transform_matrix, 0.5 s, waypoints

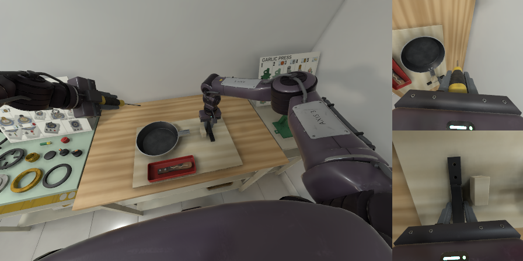R 590 -179 25, 0 0 -100, -2 100 0, 29. L 551 213 307, 58 -41 -71, 77 0 63, 29. Base. Camera 129 -13 632, 58 -12 -80, -19 -98 0
right matrix: -1.000 -0.019 -0.004 0.590 -0.019 1.000 -0.004 -0.179 0.004 -0.004 -1.000 0.025; gripper: 0.029
left matrix: 0.261 0.773 0.578 0.551 0.913 -0.003 -0.409 0.213 -0.314 0.634 -0.707 0.307; gripper: 0.029
base: 0.000 0.000 0.000

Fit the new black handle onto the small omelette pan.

right matrix: -0.993 -0.117 0.000 0.589 -0.117 0.993 -0.002 -0.177 0.001 -0.002 -1.000 0.078; gripper: 0.000
left matrix: 0.262 0.773 0.578 0.550 0.913 -0.003 -0.409 0.213 -0.314 0.635 -0.706 0.307; gripper: 0.000
